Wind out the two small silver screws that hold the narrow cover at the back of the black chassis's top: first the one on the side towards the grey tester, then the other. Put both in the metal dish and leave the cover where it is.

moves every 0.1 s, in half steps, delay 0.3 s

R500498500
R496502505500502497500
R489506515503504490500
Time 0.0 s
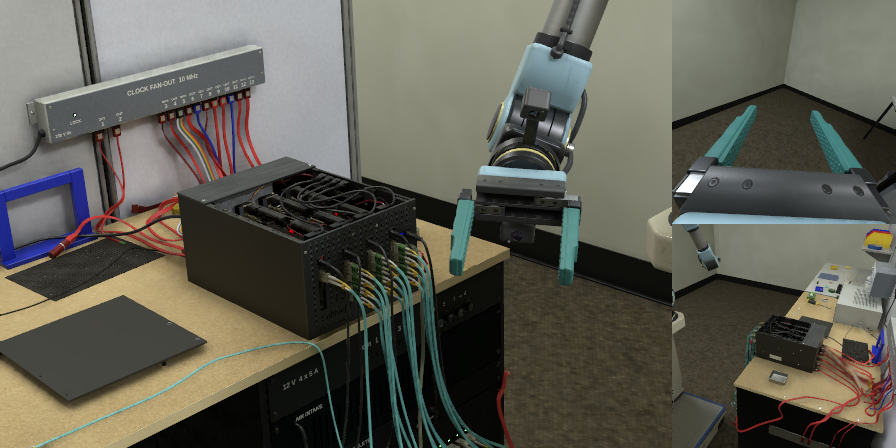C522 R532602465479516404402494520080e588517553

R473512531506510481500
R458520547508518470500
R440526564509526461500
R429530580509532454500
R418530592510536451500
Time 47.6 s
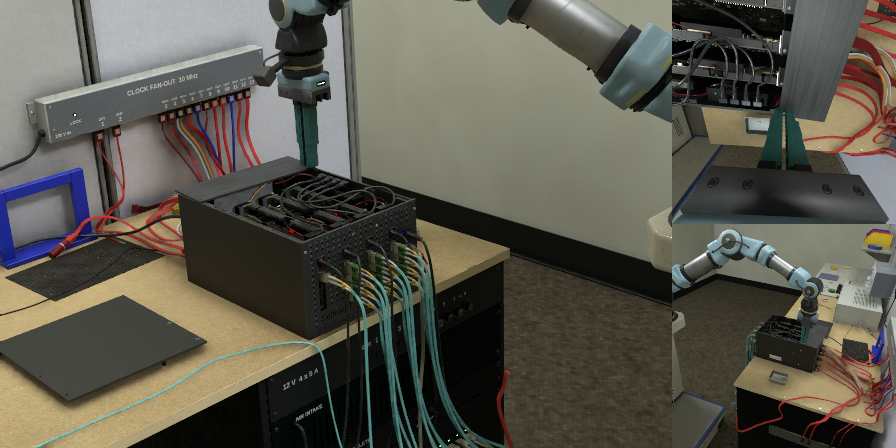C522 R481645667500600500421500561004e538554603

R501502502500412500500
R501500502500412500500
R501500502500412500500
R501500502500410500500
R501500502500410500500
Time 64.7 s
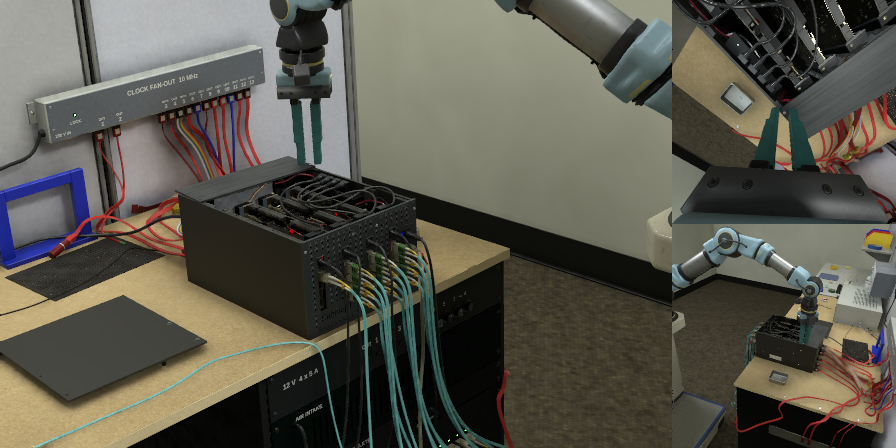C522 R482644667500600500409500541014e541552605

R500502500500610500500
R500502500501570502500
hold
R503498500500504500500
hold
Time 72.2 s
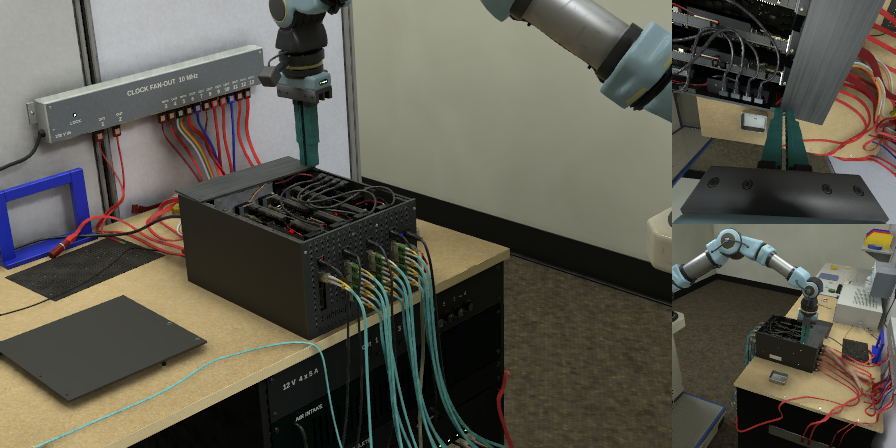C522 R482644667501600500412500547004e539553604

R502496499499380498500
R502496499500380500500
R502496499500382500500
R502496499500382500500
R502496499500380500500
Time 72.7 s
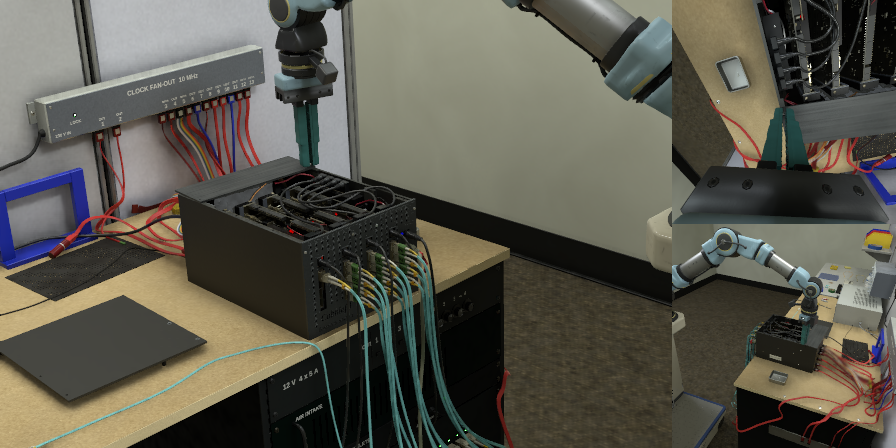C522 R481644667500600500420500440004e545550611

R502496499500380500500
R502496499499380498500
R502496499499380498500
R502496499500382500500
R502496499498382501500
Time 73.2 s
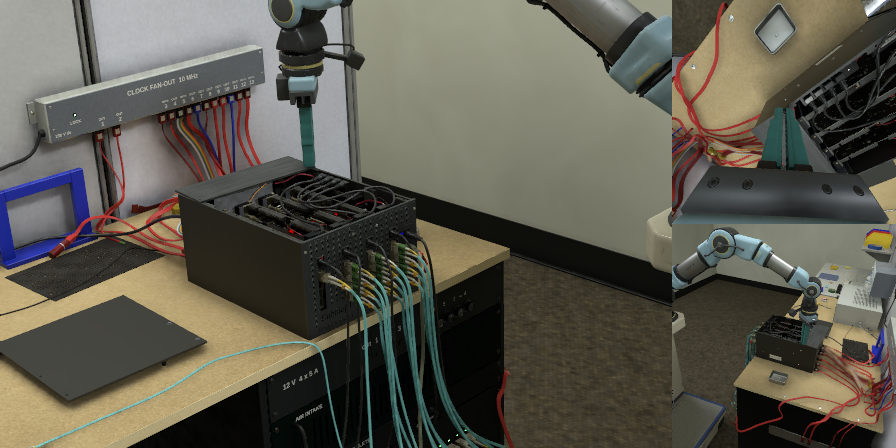C522 R481644667500600500519500402004e550550617

R502496499498380501500
R502494499500380500500
R502494499500380500500
R502492499500380500500
R502492499500390500500
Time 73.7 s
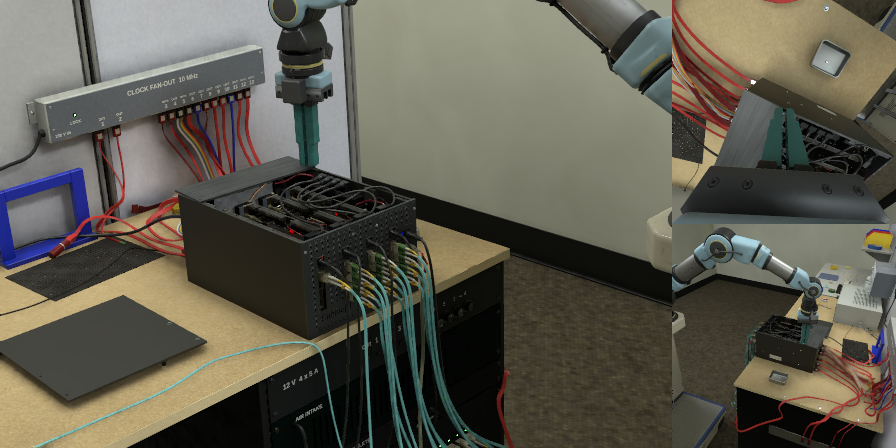C522 R481644667500600500597500474004e555550625

R502498499500430500500
hold
hold
R500498500500500500500
hold
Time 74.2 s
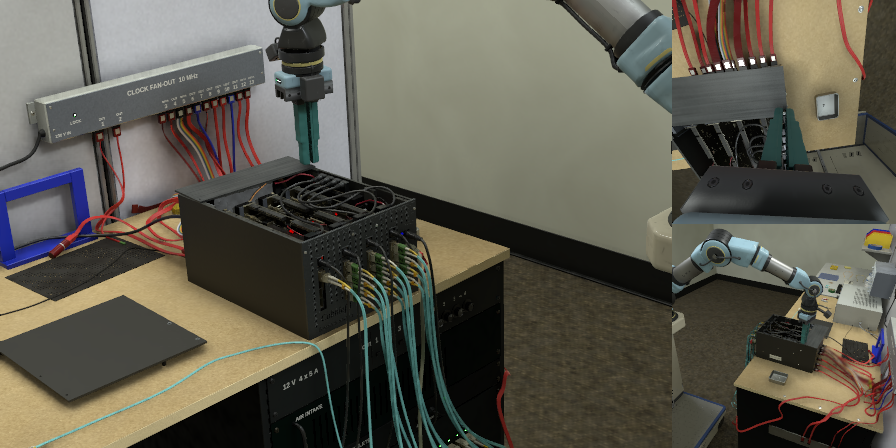C522 R481643667500600500588500548004e558551629

hold
R503494500
R503488500
R501480502
R496476505502500503500
R489468523511498509500
R482462540519496516500
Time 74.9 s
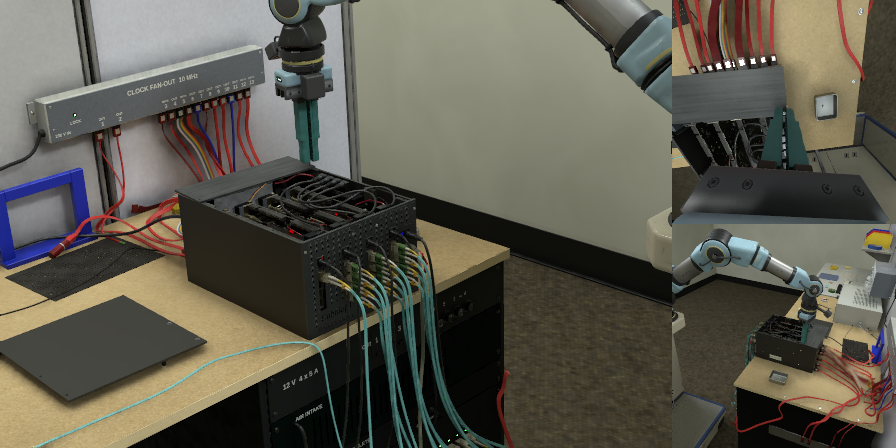C522 R481642667500600500588500548004e559551629

R481468553526492523500
R484482560531486527500
R497498558534482530500
R511510551534480530500
R529524534530478528500
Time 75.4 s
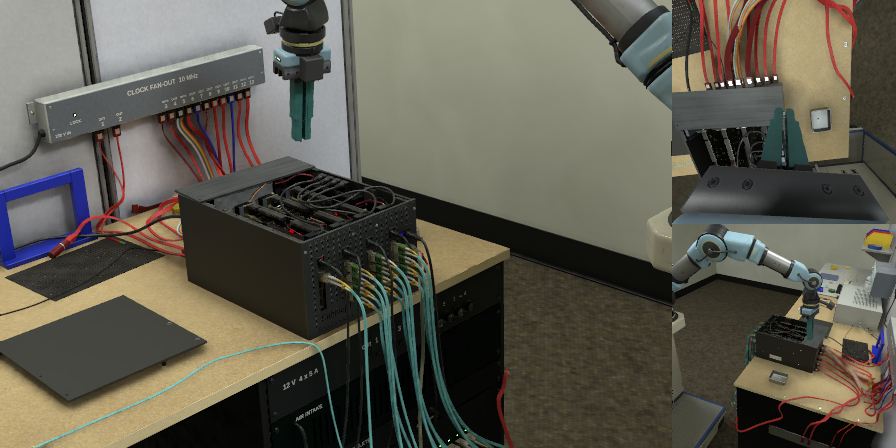C522 R477634676486598515585504552004e564545627

R544536518527476525500
R563548502522474521500
R573556485517472517500
R578562474511476512500
R576564468506478508500
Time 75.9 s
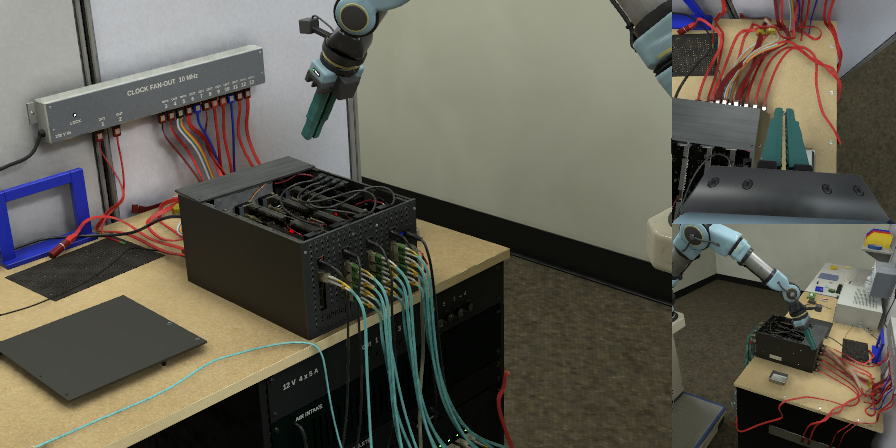C522 R484641686457583535571507570004e575536625

R569568463503480505500
R564570462501482504500e486514512
R550566467500488503500e471520508
R536556475498492501500e470524509
R520540483498496501500
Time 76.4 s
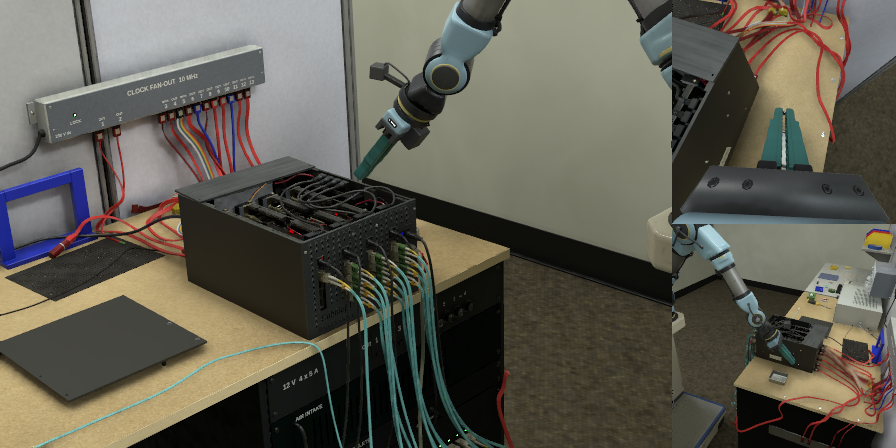C522 R504659678443576531554506584004e577536626

R510526490
R503512498
hold
hold
hold
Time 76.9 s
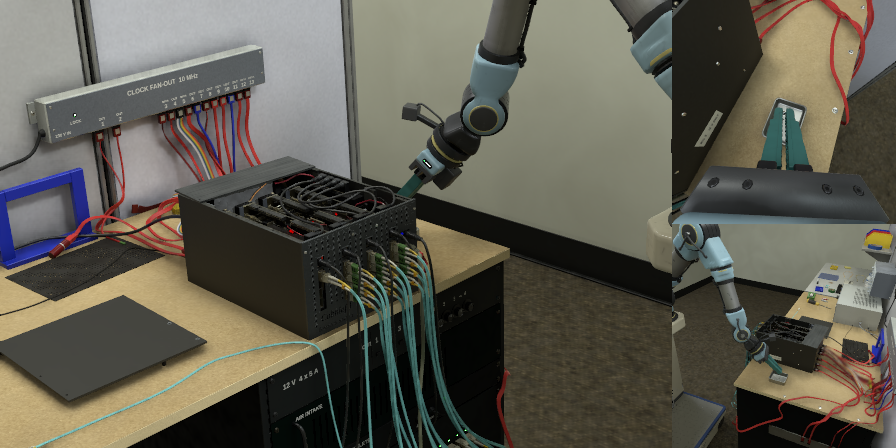C522 R511671673440576527549508587004e572540628

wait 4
R502508499
R502518499
R502526499
R502530499e467522502
R502524499e470520499
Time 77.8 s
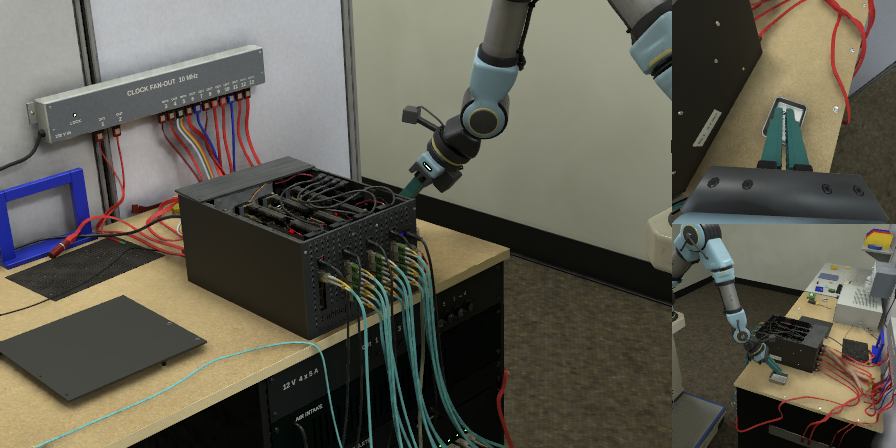C522 R511673673440576527550508586004e571542629

R502514499e483512500
Re494506502
hold
R500498500
hold
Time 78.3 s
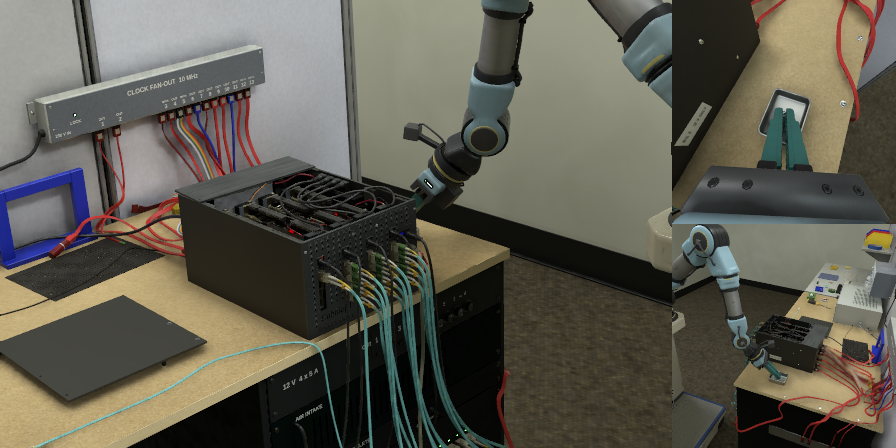C522 R512678673440576527550508586004e565546629

R500498500500498500510
R500498500500498500509
R502498499500500500500
hold
hold
R501488502
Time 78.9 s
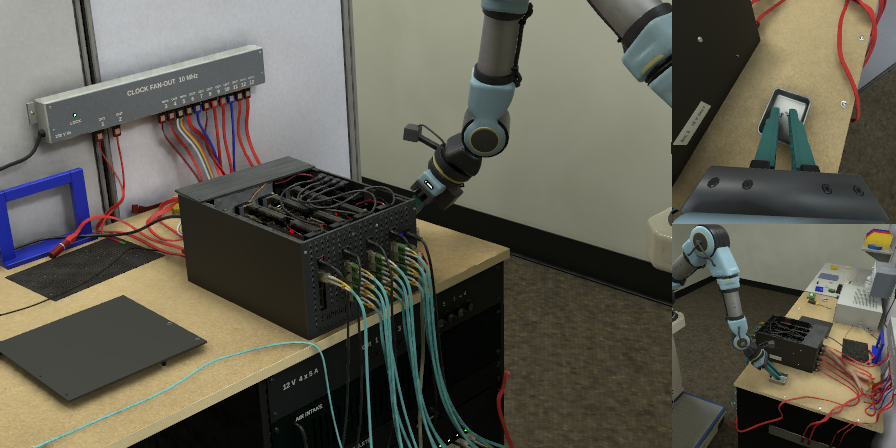C522 R512678673440576526549508587013e565546630

R500472500500500500508
R500448500
R500428500500500500540
R503418500500500500540
R502418499500500500540
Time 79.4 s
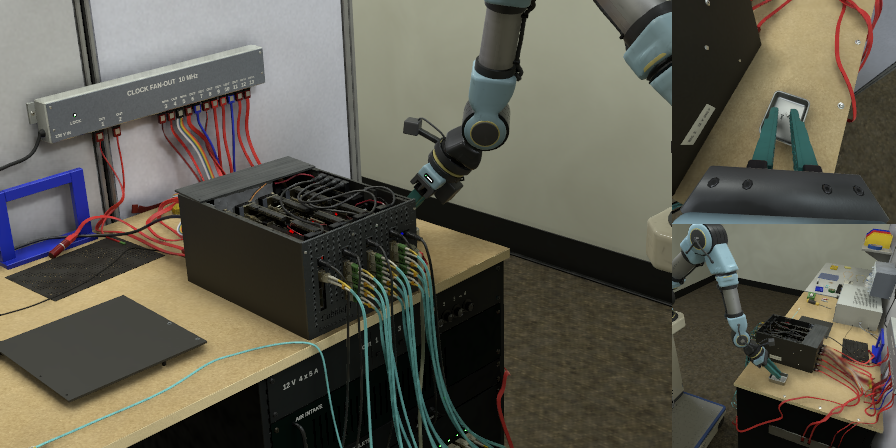C522 R511672673440576527549508587021e569541627

R500428500500500500540
R500440500500500500532e549470482
R500458500
R500474500
hold
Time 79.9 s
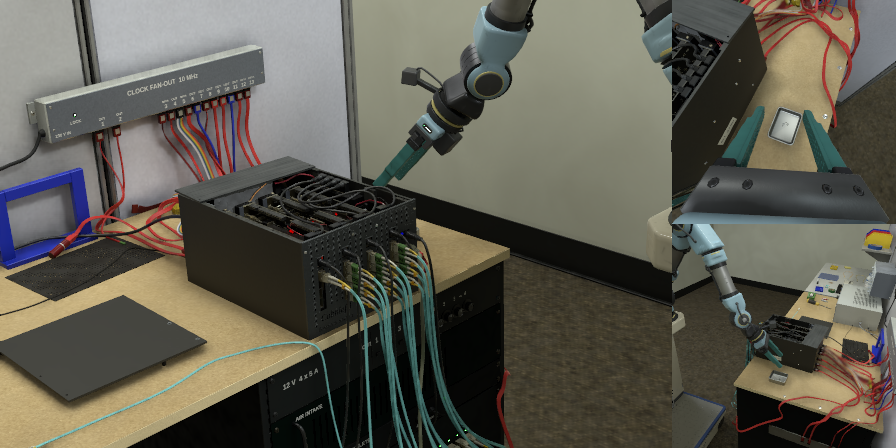C522 R512651673440576527549508587070e582529619

hold
hold
hold
R493490505503502498500
R485478510505506494500
R469466519511510487500
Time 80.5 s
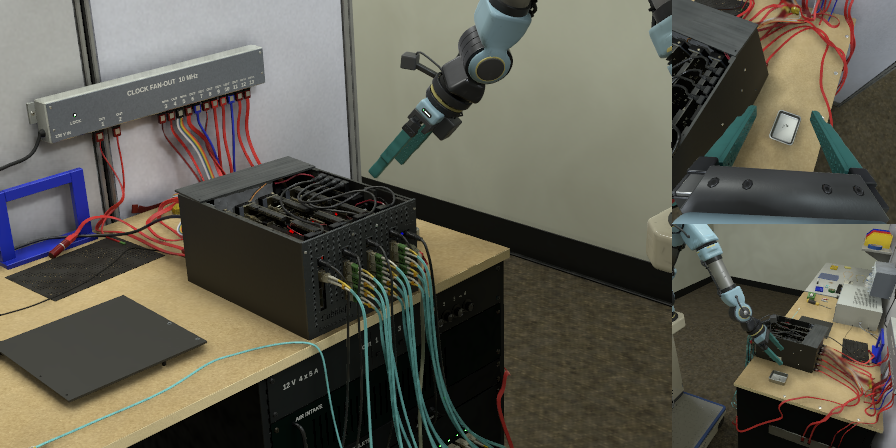C522 R511650673440576527549508587080e585528618

R454456528514512482500
R439454531517516478500
R432456531517518478500
R421462527514518478500
R417466525512520479500
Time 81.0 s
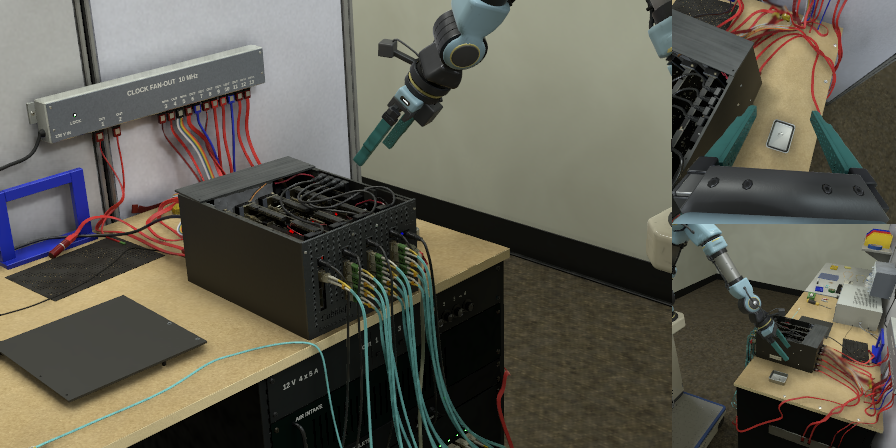C522 R503642678451579538556495583080e581527614

R413476515506520481500
R409482503498518484500
R410492490489516488500
R411498478483516493500
R420504466475514496500
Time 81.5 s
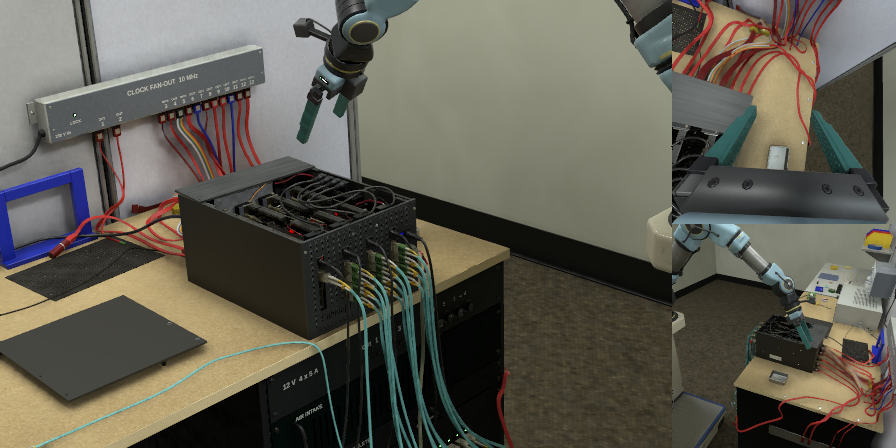C522 R481634684475582551567476571080e564537617

R430510457472510498500
R439514455468508500500
R446518455470506502500
R455522461474504501500
R463522465478502501500
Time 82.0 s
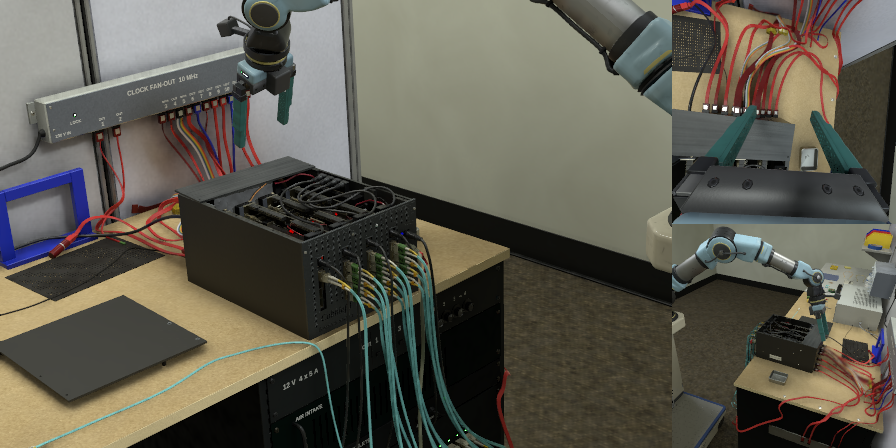C522 R457635674486594532574488566080e548556623

R477516477484500499500
R486510488492500499500
hold
hold
hold
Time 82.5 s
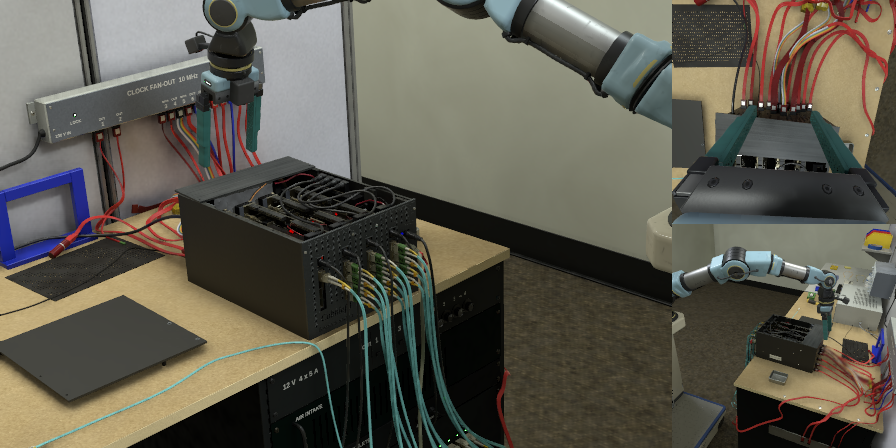C522 R448641667487598515575499566080e540569625

hold
R500500500
R500504500
R502508499500498500500
R503510498
R502508499
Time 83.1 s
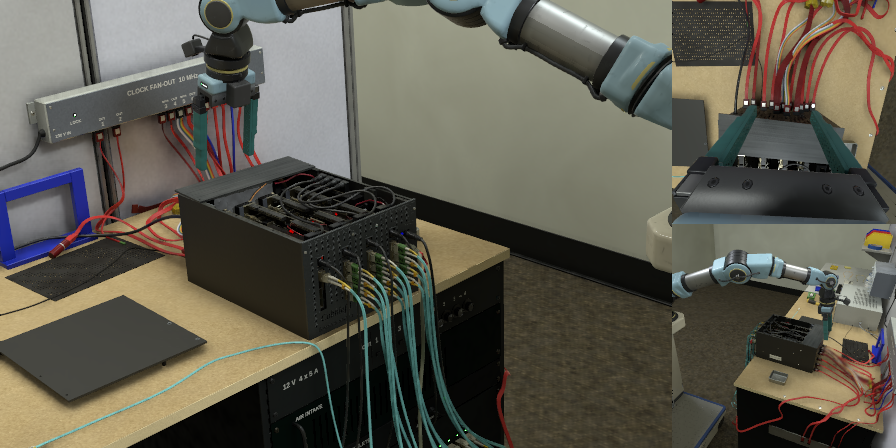C522 R448641667487598515576500566080e540570625

R502508499
R503508498
R503508498
R503508498
R503506498
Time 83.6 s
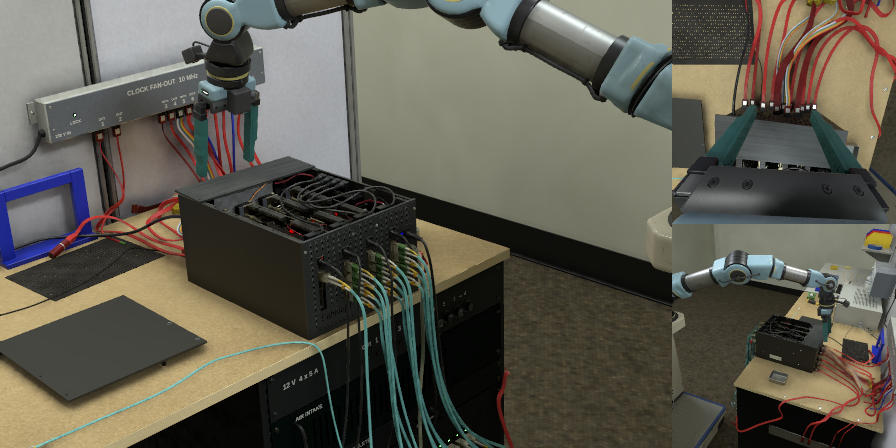C522 R448644666487598515575500566080e540570625

R505502497
R505500494
R504500492
R503498493
R503498493
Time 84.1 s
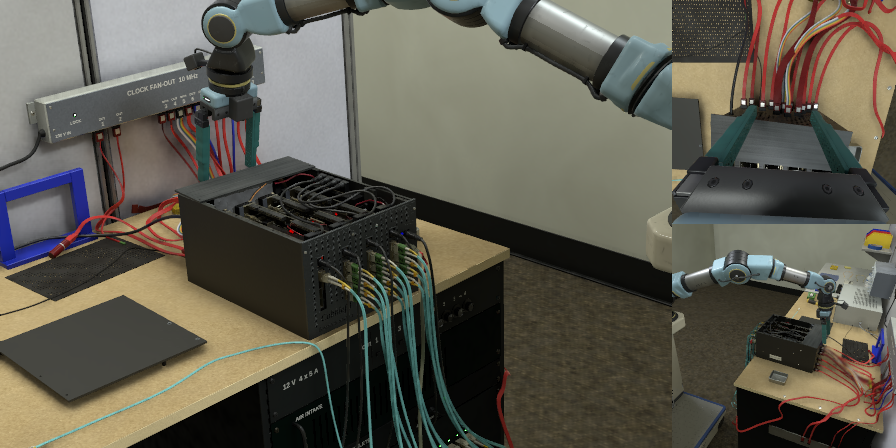C522 R449646665487598515575500566080e541569625

R504498495
R504498495
hold
hold
R502498499
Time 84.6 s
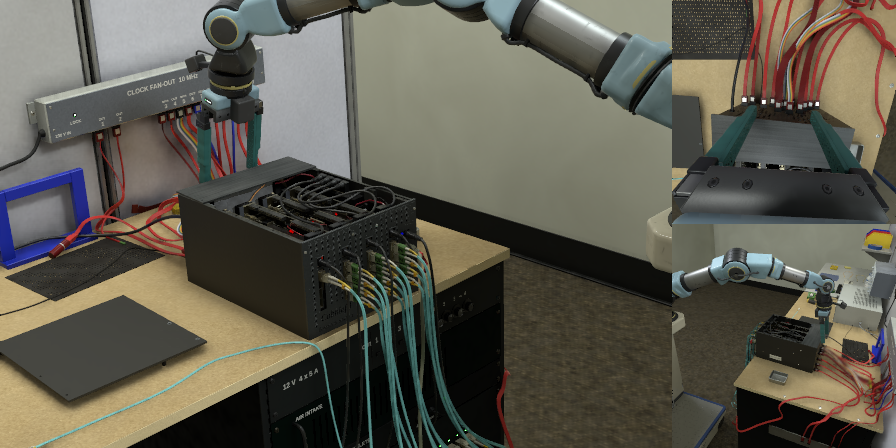C522 R450646664487598515575500566080e541567625

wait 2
R502498499
hold
R500494500
R500488503
R498474504
R498458504
R498446501505500507500
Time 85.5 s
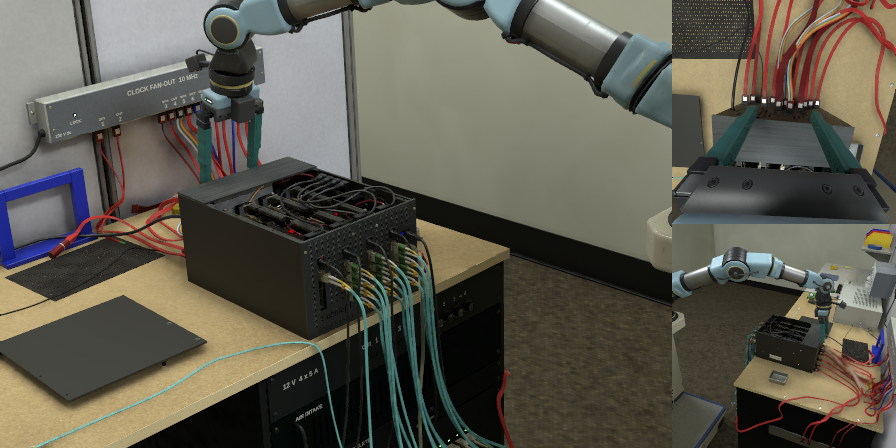C522 R450645664487598515575500566080e541567625

R502440499510500515500
R503438498515500521500
R507446495516500526500
R507452493516498526500
R509452491517498524500
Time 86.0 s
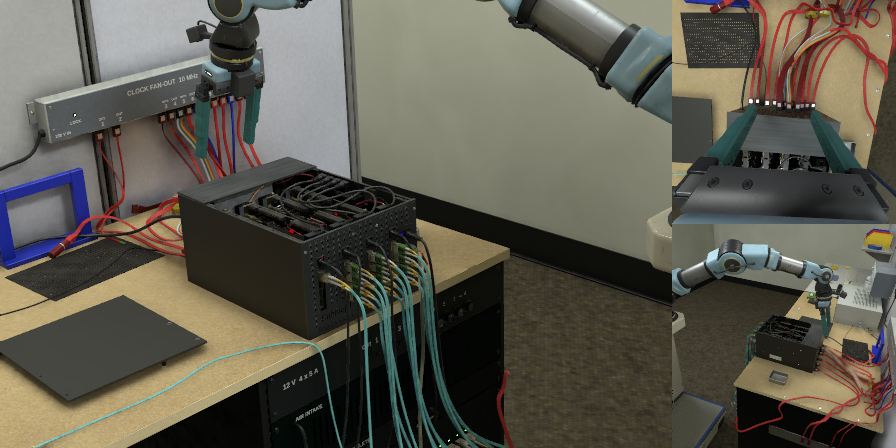C522 R449632664478595522575502566080e547556622

R509452489516500523500
R511450487514500520500
R510458490510500515500
R507468493506500508500
R504482495
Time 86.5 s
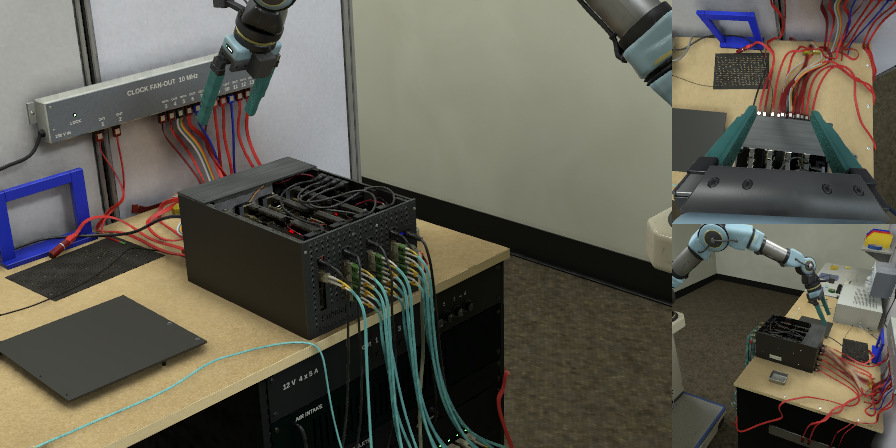C522 R451619662458584535573509568080e560539614

hold
R502498499
hold
hold
hold
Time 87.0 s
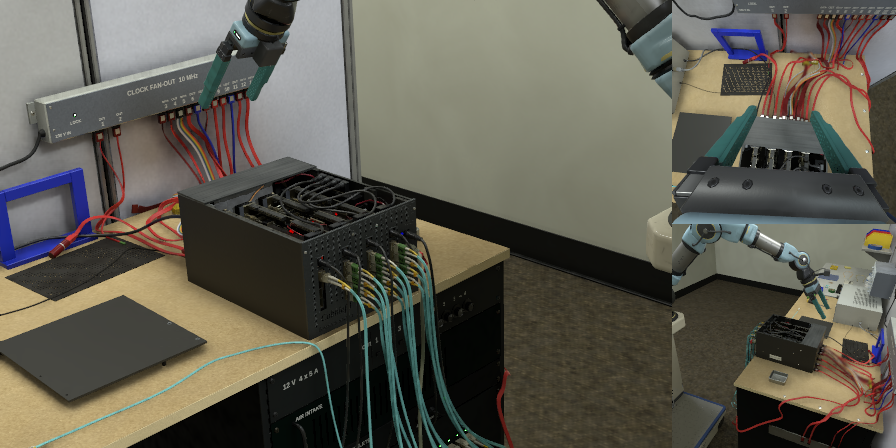C522 R452615661455581537573510568080e563535611

hold
hold
hold
hold
hold
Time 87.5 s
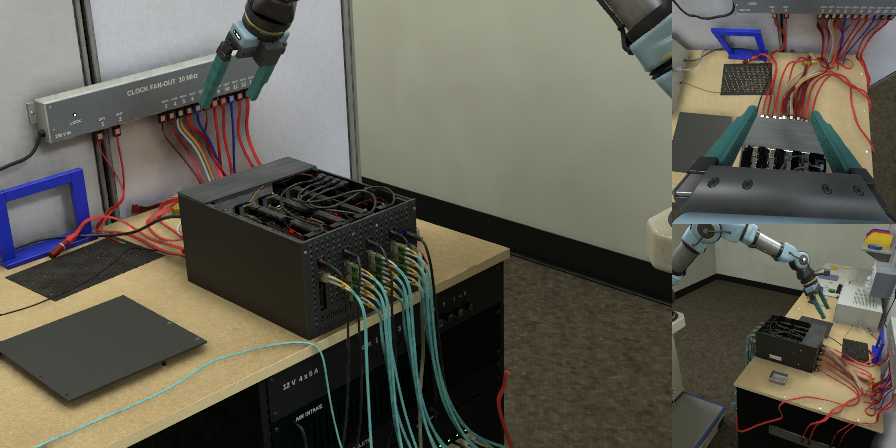C522 R452615661455581537573510568080e563535611

hold
hold
hold
hold
hold
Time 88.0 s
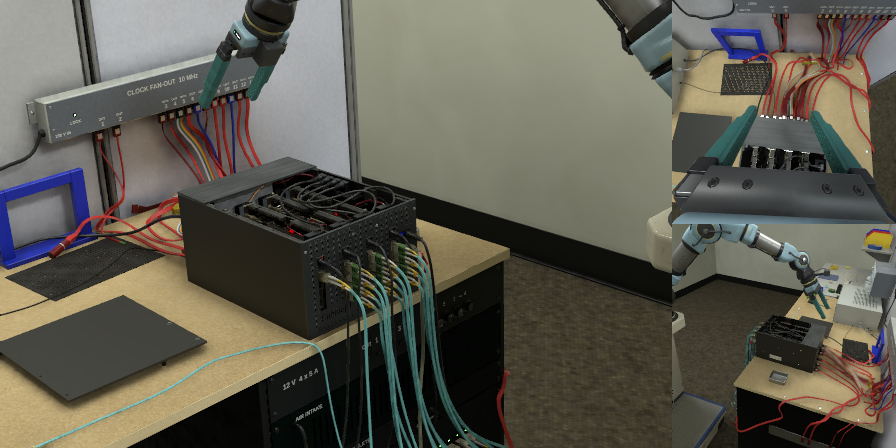C522 R452615661455581537573510568080e563535611

done
